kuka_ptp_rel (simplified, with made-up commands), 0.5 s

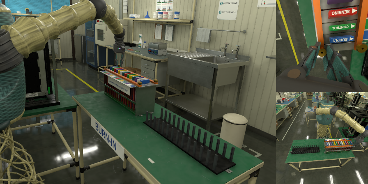R joints 113 -13 37 49 -31 -70 161, 914 189 219, 0 0 -100, -84 54 0, 20. Torso joints 671. Base. Camera -84 -1080 538, 65 69 -32, 73 -68 4

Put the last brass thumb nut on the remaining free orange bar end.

PTP_REL {A1 0.15, A2 0.08, A3 -0.01, A4 0.26, A5 -0.01, A6 0.11, A7 0.03}
GRIP(35.0)
